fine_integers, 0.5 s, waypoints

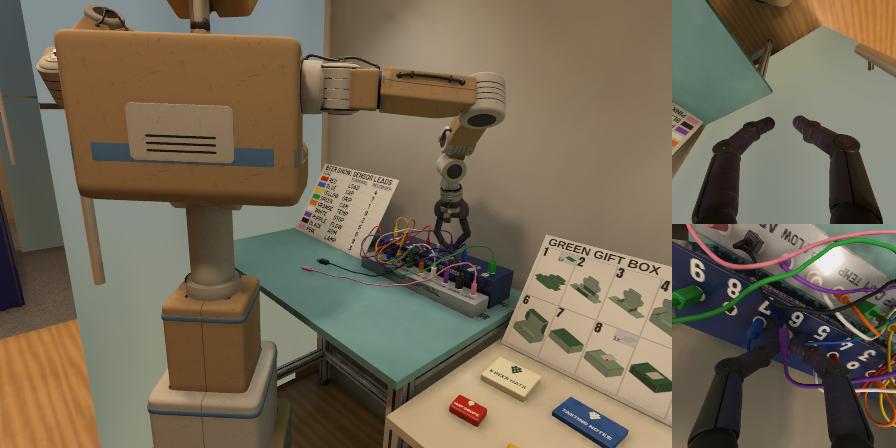R 254 -617 969, 16 -17 -97, 41 91 -8, 8, tips 0 -12 146, 0 13 147. L 342 199 1130, 33 10 -94, -27 96 1, 20, tips 0 18 146, 0 -18 147. Base. Camera -833 -297 1352, 96 2 -29, 3 -100 3
25365,-61684,96910,6121,28756,-1907,753,0,-1161,14569,0,1252,14678,34182,19854,113017,-3793,27723,756,2035,0,1850,14619,0,-1846,14673,0,0,0

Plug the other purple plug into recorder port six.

25559,-61479,97510,8698,25048,-2563,0,0,-64,14128,0,-504,13927,34218,19840,112982,-3786,27685,766,2136,0,1933,14625,0,-1881,14603,4,5,4
